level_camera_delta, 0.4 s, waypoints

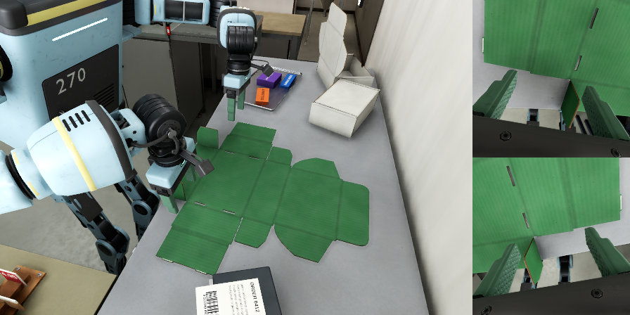R -115 485 445, 6 99 13, -33 14 -93, 78. L 4 486 783, -4 99 -12, -32 -13 -94, 78. Base. Camera 600, 1 65 76, 100 -1 0

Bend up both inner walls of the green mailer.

R515545425499500500512 L558545548500500499512 B500500500
